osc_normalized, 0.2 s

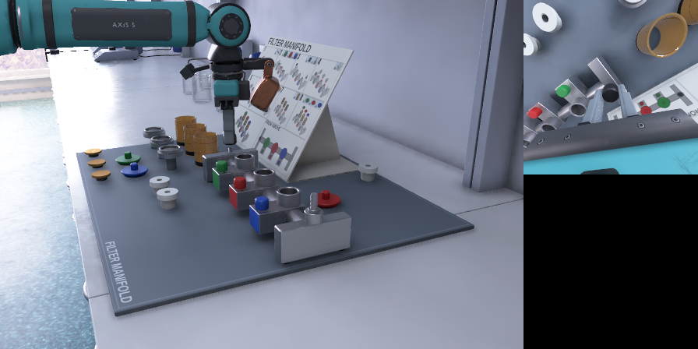R 881 -33 104, 0 -1 -100, 37 93 -1, 27. Base. Camera 571 -1005 391, 34 87 -35, 93 -37 -2

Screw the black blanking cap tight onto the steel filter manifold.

[-0.001, -0.003, -0.001, 0.000, 0.000, 0.000, 0.99, 0.000, 0.000, 0.000]
